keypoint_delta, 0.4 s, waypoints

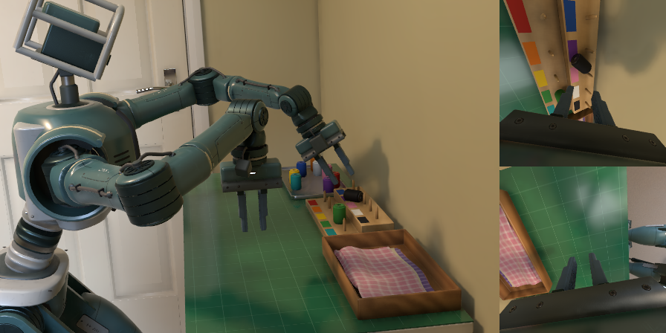R -19 450 1288, 0 100 0, -100 0 -9, 24. L 193 465 1649, 49 86 -16, 85 -51 -15, 35. Base. Camera 582, -1 25 97, 100 6 0

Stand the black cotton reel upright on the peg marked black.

R500500500 L514503530497504502494491453
